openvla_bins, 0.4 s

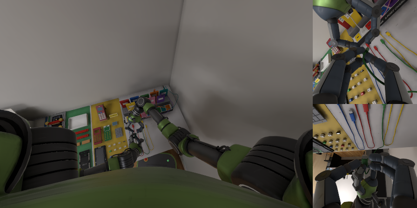R -152 205 830, 0 94 35, 98 -7 17, 18, tips 0 -18 129, 12 17 130, -12 17 131. L -153 229 811, -23 -43 88, 76 49 43, 0, tips 0 6 142, 12 -8 146, -12 6 142. Base. Head 3 62. Camera 953, 0 -47 -88

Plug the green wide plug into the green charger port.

132 114 141 153 116 119 24 128 131 127 128 126 127 128 126 127 128 128 128 128 128 128 0 128 128 128 128 128 128 128 128 128 128 128 128 128 128
